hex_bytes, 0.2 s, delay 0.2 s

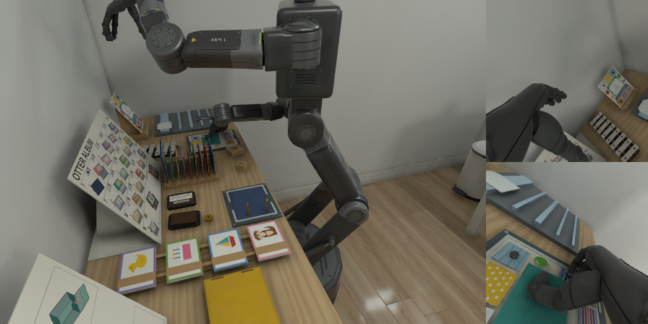R -150 621 1195, -9 98 20, -16 -21 97, 17, tips 63 25 95, 17 70 107, 7 43 74, -10 41 66, -22 39 60. L -388 152 1040, -1 100 5, 99 2 -17, 96, tips 15 12 123, 21 -106 124, 4 -106 125, -13 -107 122, -28 -104 102. Base. Camera 1419, -3 54 84, 100 5 0

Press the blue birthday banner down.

7F77EA7FA800800800D2D800800800800800800800800800800800800800800800800800800800800800000800800800800800800800800800800800800800800800800800800
